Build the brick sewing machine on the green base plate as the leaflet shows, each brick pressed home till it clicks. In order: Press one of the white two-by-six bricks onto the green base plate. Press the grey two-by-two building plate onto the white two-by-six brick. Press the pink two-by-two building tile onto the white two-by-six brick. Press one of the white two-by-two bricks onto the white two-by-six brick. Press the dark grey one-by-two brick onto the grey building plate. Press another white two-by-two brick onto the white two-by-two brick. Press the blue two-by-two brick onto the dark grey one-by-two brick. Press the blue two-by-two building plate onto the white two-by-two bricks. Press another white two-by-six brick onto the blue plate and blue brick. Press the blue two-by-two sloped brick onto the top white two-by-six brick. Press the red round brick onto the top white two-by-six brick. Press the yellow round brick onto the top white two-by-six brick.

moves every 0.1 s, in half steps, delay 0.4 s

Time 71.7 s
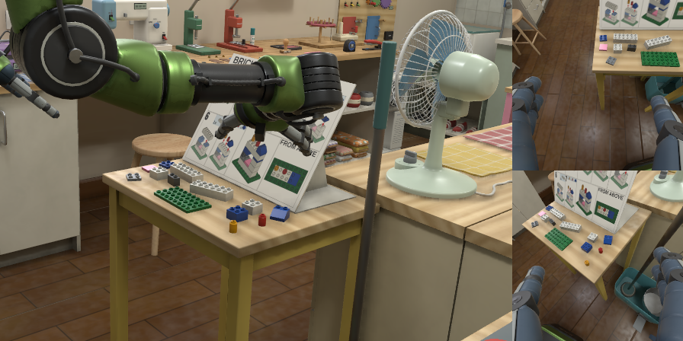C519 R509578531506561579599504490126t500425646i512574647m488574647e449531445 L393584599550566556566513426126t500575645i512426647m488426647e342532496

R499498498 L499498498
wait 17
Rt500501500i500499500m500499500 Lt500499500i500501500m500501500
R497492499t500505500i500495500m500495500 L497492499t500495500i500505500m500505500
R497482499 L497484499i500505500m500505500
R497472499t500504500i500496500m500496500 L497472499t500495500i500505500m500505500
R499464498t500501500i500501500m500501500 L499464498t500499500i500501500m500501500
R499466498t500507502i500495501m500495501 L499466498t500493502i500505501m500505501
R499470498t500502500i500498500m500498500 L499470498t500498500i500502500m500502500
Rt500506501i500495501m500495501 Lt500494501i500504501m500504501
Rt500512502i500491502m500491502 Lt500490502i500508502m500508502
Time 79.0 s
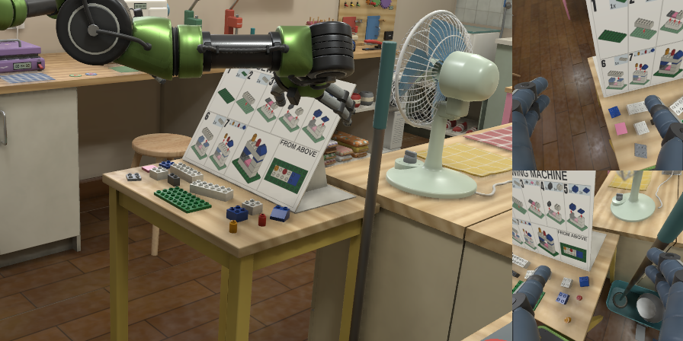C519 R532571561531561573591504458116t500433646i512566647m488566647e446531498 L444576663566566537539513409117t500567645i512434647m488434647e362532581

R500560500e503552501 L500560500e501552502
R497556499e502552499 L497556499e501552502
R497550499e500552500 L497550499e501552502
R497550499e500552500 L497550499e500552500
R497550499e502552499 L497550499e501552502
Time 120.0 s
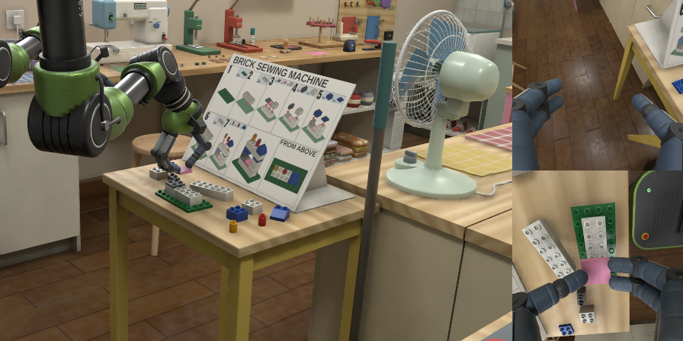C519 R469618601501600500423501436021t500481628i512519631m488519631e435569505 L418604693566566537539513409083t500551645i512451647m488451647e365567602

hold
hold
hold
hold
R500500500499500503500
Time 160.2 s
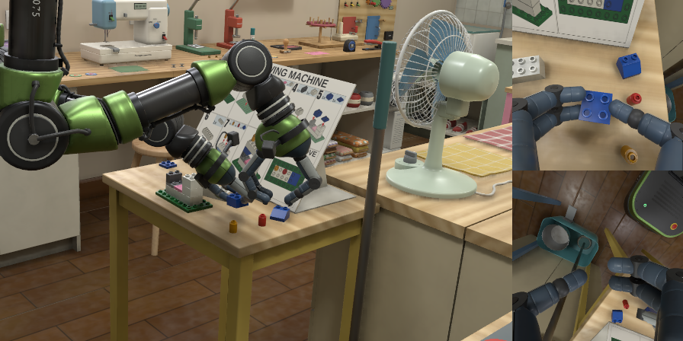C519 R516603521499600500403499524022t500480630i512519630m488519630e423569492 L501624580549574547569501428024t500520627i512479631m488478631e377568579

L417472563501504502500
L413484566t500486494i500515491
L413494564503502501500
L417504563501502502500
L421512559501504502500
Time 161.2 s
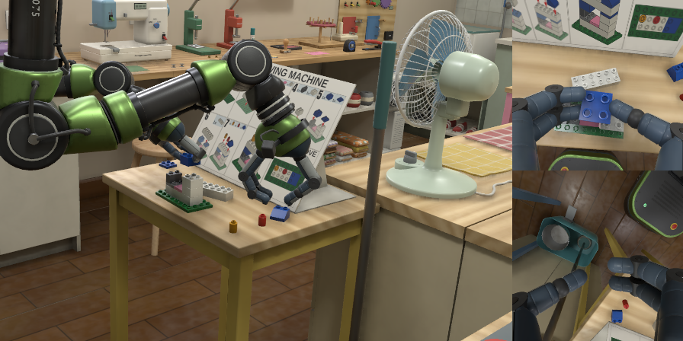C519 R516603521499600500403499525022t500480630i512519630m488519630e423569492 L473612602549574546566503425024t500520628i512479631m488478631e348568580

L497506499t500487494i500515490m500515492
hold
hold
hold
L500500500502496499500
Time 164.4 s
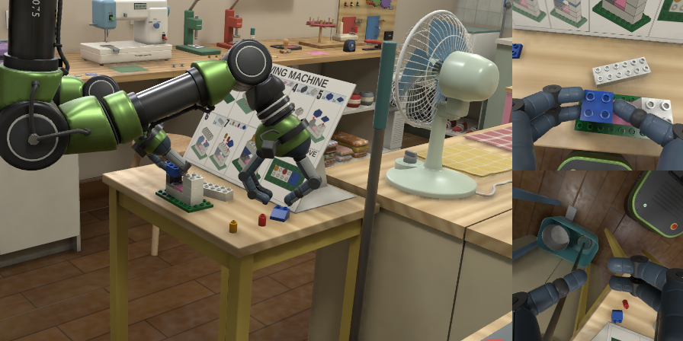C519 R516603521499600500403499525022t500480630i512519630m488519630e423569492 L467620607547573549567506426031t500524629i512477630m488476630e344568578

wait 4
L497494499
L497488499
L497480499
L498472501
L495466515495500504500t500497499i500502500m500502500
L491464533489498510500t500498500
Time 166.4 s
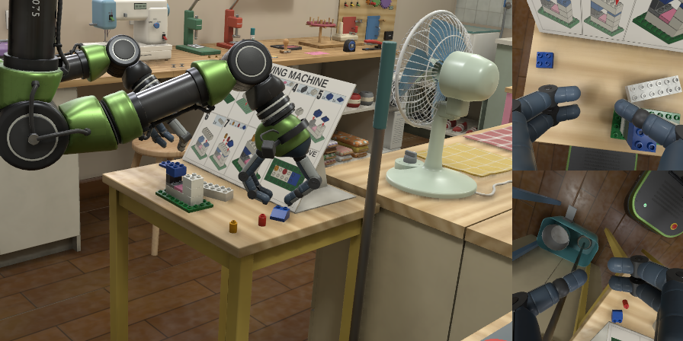C519 R516603521499600500403499525022t500480630i512519630m488519630e423569492 L463613625531589534569504427036t500527630i512474631m488474631e359569579

L479540576477496524500
L483534559483496517500
L489526534489498510500
L495518515
hold
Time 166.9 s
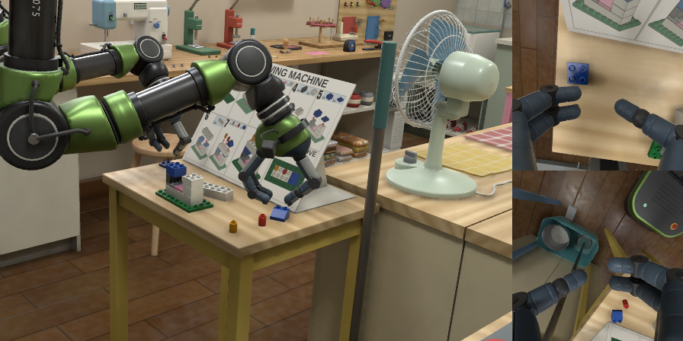C519 R516603521499600500403499524022t500480630i512519630m488519630e423569492 L457623647508599512571503430035t500527630i512475631m488475631e378567596

hold
L499500498
hold
hold
L500504500
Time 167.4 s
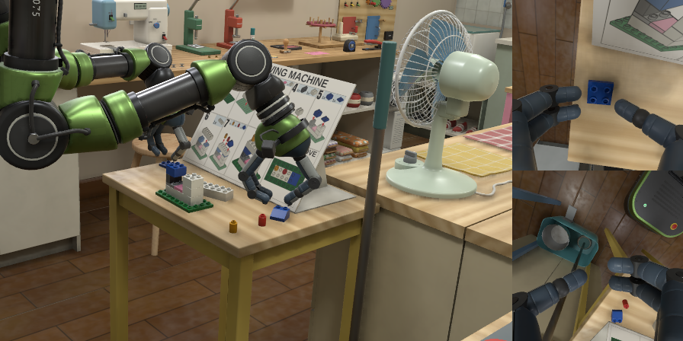C519 R516603521499600500403499524022t500480630i512519630m488519630e423569492 L455630657498600501572503431035t500527630i512475631m488475631e385563605

L502510499
L502518499
L500520500502498499500
L497518499
L497512499
L499506498500500500500
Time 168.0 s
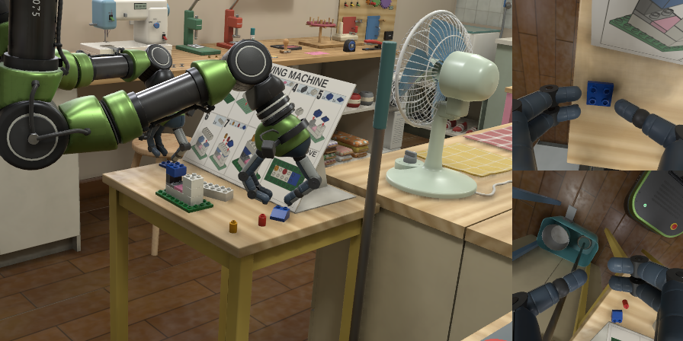C519 R516603521499600500403499524022t500480630i512519630m488519630e423569492 L455631657498600502572503431035t500527630i512475631m488475631e385563605

hold
hold
Lt500495500i500505500m500505500
hold
Lt500495500i500505500m500505500
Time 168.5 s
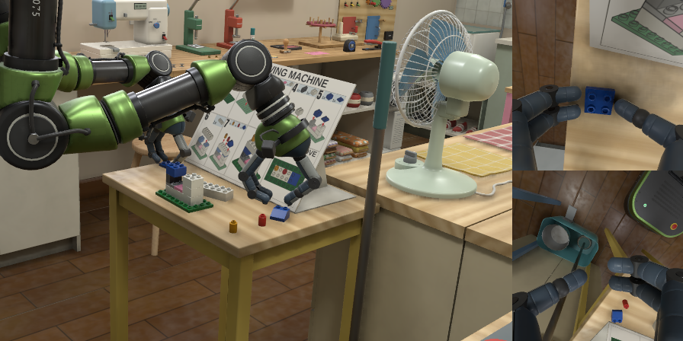C519 R516603521499600500403499524022t500480630i512519630m488519630e423569492 L455634657498600502573503431035t500527630i512475631m488475631e385563606

Lt500495500i500506500m500505500
Lt500499499i500501499m500501499
Lt500496497i500503498m500503498
hold
Lt500496499i500503499m500503499
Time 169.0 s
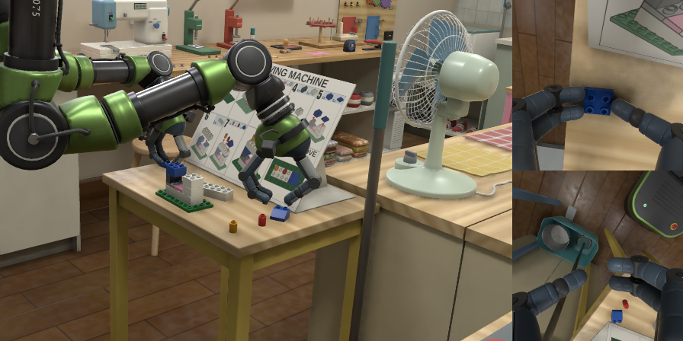C519 R516603521499600500403499524022t500480630i512519630m488519630e423569492 L455634657498600502572503431027t500523630i512479631m488479631e385563606

hold
Li500503499
L497502499t500497500i500504499m500504499
Lt500497499
hold
Lt500496498i500505498m500505498
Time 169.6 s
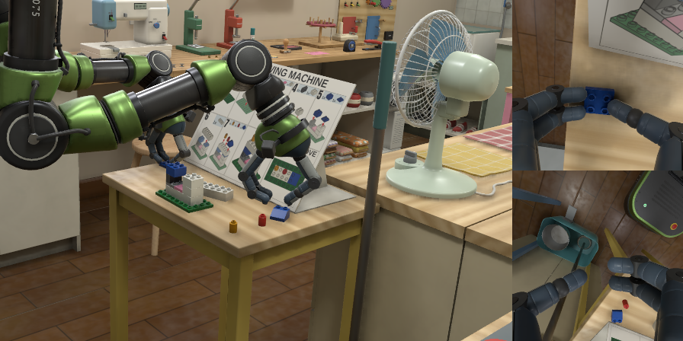C519 R516603521499600500403499524022t500480630i512519630m488519630e423569492 L455634657498600502572503431022t500519628i512480630m488480630e385563606

L497500499
Lt500495498i500506498m500506498
hold
L499498498t500493497i500507497m500507497
L500496496
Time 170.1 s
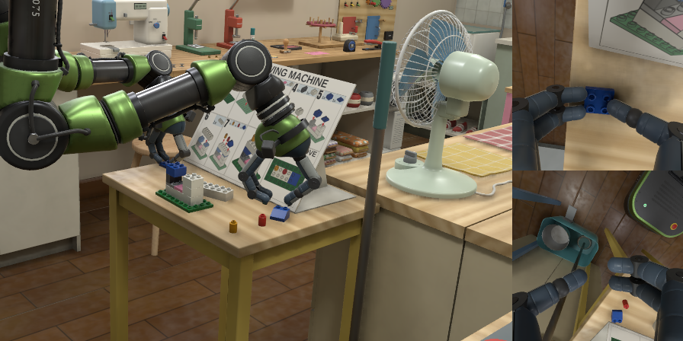C519 R516603521499600500403499525022t500480630i512519630m488519630e423569492 L455634657498600502572503431021t500519628i512480631m488480631e385563606

L506492483
L513484465500502500500t500491496i500508497m500508497
L526472444
L540462423499504498500t500490495i500508496m500508496
L553452412499506498500
L561446405497506499500t500488494i500509496m500509496
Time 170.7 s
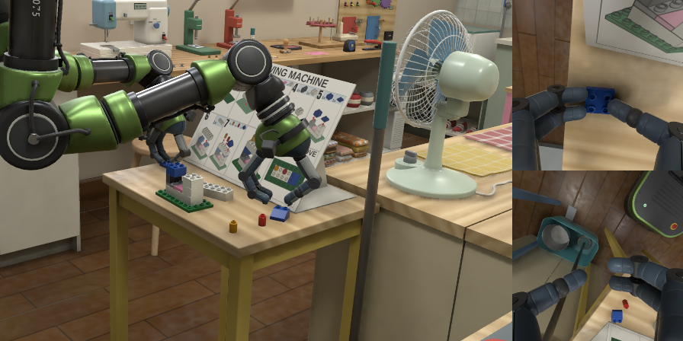C519 R516603521499600500403499524022t500480630i512519630m488519630e423569492 L456633656498600502572503431021t500519628i512481631m488481631e385563605

L564442402497506499500
L566440401497506499500t500487493i500510495m500510495
L561444399497506497500
L556450396
L543462392497504497500t500486491i500511494m500511494
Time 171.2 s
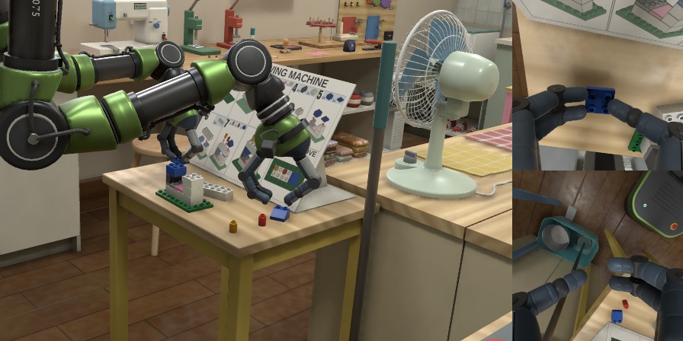C519 R516603521499600500403499525022t500480630i512519630m488519630e423569492 L465624638498600502570503429021t500519629i512481631m488481631e385565599

L531472388499506498500
L512484389499506498500
L498494390497506499500t500484491i500513494m500513494
L486504405
L481510426t500483490i500513493m500513493
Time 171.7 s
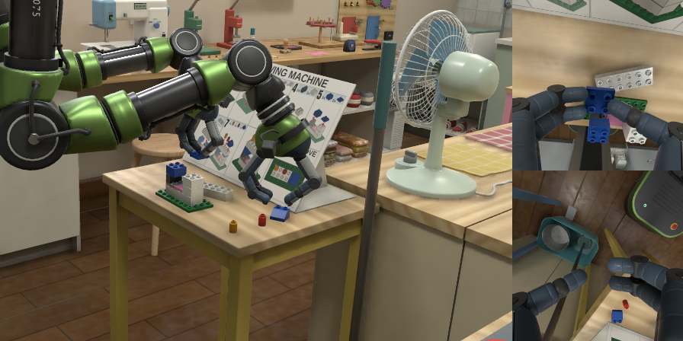C519 R516603521499600500403499524022t500480630i512519630m488519630e423569492 L477614616500600500567501426021t500519629i512481631m488481631e387565593

L483514455499502498500
L490516478
hold
hold
hold
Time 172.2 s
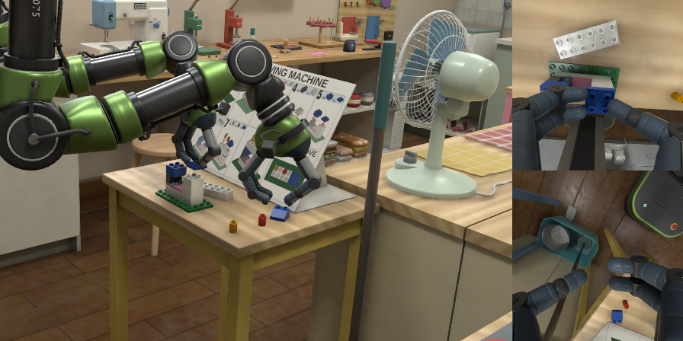C519 R516603521499600500403499524022t500480630i512519630m488519630e423569492 L476614595500600500565500424021t500519629i512481631m488481631e383567587

L498500501
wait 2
L497500499
hold
L496502500
L497502499
L497504499
L497504499
L497506499
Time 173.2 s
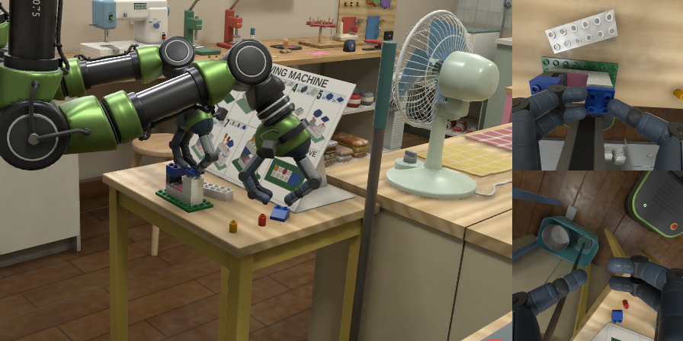C519 R516603521499600500403499525022t500480630i512519630m488519630e423569492 L476616594501600500564499423021t500519629i512481631m488481631e381567586

L498506501
L498506501
L498506501
L497510499
L496512500
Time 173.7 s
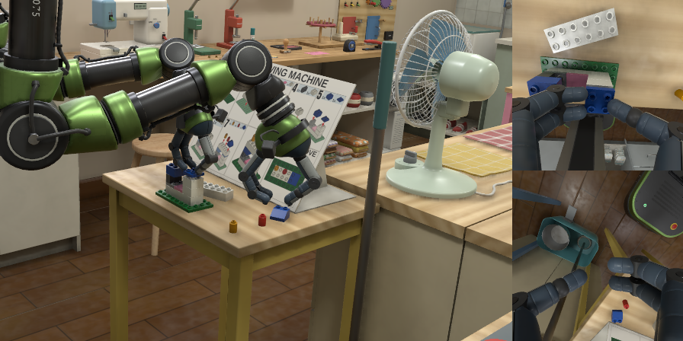C519 R516603521499600500403499524022t500480630i512519630m488519630e423569492 L476617594501600500564499423021t500519629i512481631m488481631e380567586

L496514500
L496516500
L496516500
L496516500
L496518500
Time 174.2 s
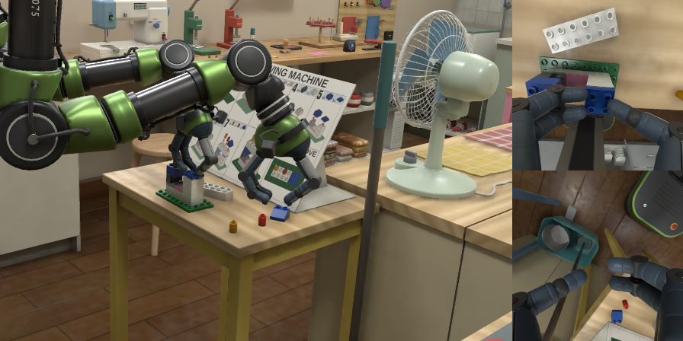C519 R516603521499600500403499525022t500480630i512519630m488519630e423569492 L476617594501600500564499424021t500519629i512481631m488481630e380567586

hold
hold
L496510500
L496504501t500488494i500511496m500511496
L496502501t500496498i500504499m500504499
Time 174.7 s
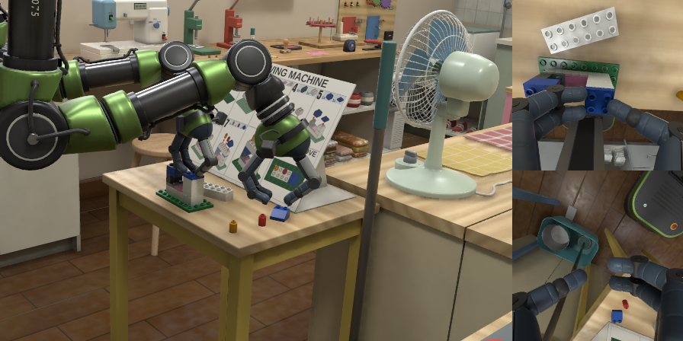C519 R516603521499600500403499524022t500480630i512519630m488519630e423569492 L476618594501600500564499424021t500519628i512481630m488481630e380567586

L496498501t500501500i500499500m500499500
Lt500502500i500498500m500498500
Lt500504500i500496500m500496500
Lt500505500i500495500m500495500
Lt500505500i500496500
Li500497500
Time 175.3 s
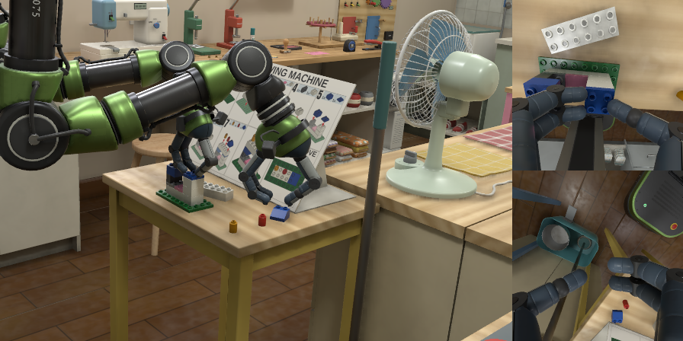C519 R516604521499600500403499525022t500480630i512519630m488519630e423569492 L476618594501600500564499423021t500519628i512481630m488481630e380567586

Lt500500501i500501500m500501500
L499496498t500500501i500501500m500501500
L499494498
L497488499t500500501
L498484501t500505500i500495500m500495500
